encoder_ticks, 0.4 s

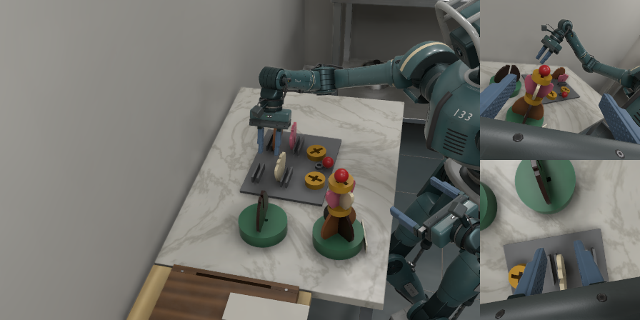R joints 69 37 -44 88 -104 101 -17, 552 -194 171, 19 30 -93, 85 -53 0, 37. L joints 20 37 31 119 -59 90 -18, 360 257 318, 27 -96 -7, -94 -28 18, 110. Torso joints 383. Base. Camera 931 1029 1206, -18 -75 -64, -96 29 -7
2829,2465,1550,3047,860,3195,1853,37,2279,2465,2397,3405,1373,3070,1845,110,383,0,0,2048

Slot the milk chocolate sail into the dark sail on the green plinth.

2757,2641,1614,3138,942,3200,1794,37,2280,2465,2397,3405,1373,3070,1845,110,383,0,0,2048
